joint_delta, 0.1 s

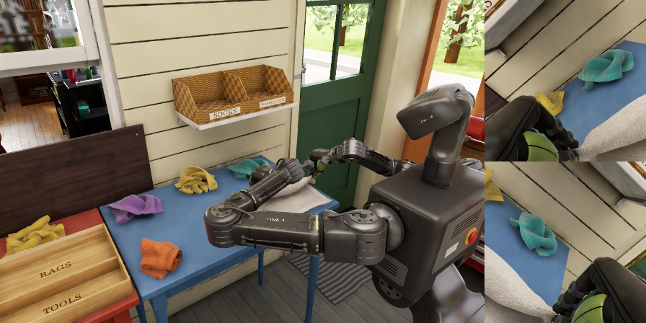R joints 56 29 -52 123 19 -100 59, 508 -95 890, 30 0 -95, 95 0 30, 0, tips 15 32 124, 21 47 124, 7 45 124, -13 47 121, -28 49 109. L joints 84 46 -83 124 34 -84 80, 515 139 894, 31 1 -95, -95 -1 -31, 0, tips 15 -37 125, 22 -49 125, 5 -49 126, -13 -47 122, -28 -49 110. Torso joints 292. Base. Camera -293 742 1536, 75 -48 -46, -55 -84 -2

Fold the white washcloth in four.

R470511481549459490523500t503531487i498483492m498493496r500500500l500500500 L475514488552451480534500t504465483i496518492m500509495r500500500l500500500 B500500500
